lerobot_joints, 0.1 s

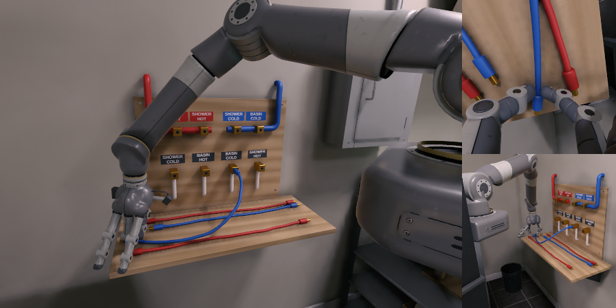R joints 1 69 27 78 -55 44 -93, 699 176 24, 10 1 -99, -58 81 -5, 6, tips 0 -17 176, 30 125 157, 0 13 178, -30 125 157. Torso joints 858. Camera 111 442 435, 63 -73 -25, -75 -66 3
{"j1.pos": 1.3, "j2.pos": 69.1, "j3.pos": 26.7, "j4.pos": 77.8, "j5.pos": -55.3, "j6.pos": 43.7, "j7.pos": -93.2, "grip.pos": 4, "thumb_x.pos": 0.0, "thumb_y.pos": -16.9, "thumb_z.pos": 175.9, "index_x.pos": 30.3, "index_y.pos": 125.1, "index_z.pos": 156.7, "middle_x.pos": 0.0, "middle_y.pos": 12.8, "middle_z.pos": 177.7, "ring_x.pos": -30.3, "ring_y.pos": 124.7, "ring_z.pos": 156.9, "t1.pos": 858.4}

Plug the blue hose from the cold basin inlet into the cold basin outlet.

{"j1.pos": 1.2, "j2.pos": 69.3, "j3.pos": 26.5, "j4.pos": 77.7, "j5.pos": -55.3, "j6.pos": 43.5, "j7.pos": -92.7, "grip.pos": 0, "thumb_x.pos": 0.0, "thumb_y.pos": 0.0, "thumb_z.pos": 168.4, "index_x.pos": 30.3, "index_y.pos": 121.1, "index_z.pos": 160.2, "middle_x.pos": 0.0, "middle_y.pos": -12.1, "middle_z.pos": 165.2, "ring_x.pos": -30.3, "ring_y.pos": 119.7, "ring_z.pos": 161.4, "t1.pos": 858.0}
